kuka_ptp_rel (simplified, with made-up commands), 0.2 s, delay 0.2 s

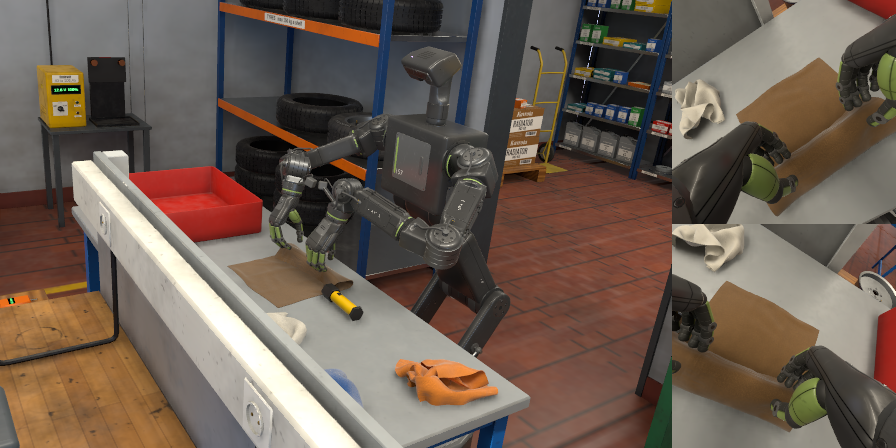R joints 59 32 -61 108 56 -93 68, 444 -75 917, -37 17 -91, 93 1 -37, 25, tips 15 27 124, 21 67 125, 4 67 125, -12 67 122, -27 69 110. L joints 60 33 -64 112 58 -93 72, 427 71 918, -37 -17 -91, -93 0 38, 25, tips 15 -27 125, 21 -67 126, 4 -67 125, -13 -67 121, -27 -70 110. Torso joints 432. Base. Camera 1341 1493 1670, -52 -78 -36, -85 53 8

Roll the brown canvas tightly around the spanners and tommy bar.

R: PTP_REL {A1 -2.98, A2 2.34, A3 -2.06, A4 7.28, A5 -9.70, A6 1.63, A7 3.83}
R: GRIP(22.2)
R: SET_thumb({thumb_x 0.0, thumb_y 1.3, thumb_z 0.0})
R: SET_middle({middle_x 0.0, middle_y -1.1, middle_z 0.0})
R: SET_ring({ring_x 0.0, ring_y -1.1, ring_z 0.0})
R: SET_little({little_x -0.3, little_y -1.4, little_z -0.1})
L: PTP_REL {A1 -2.40, A2 1.59, A3 -2.80, A4 7.31, A5 -10.85, A6 0.10, A7 4.19}
L: GRIP(23.1)
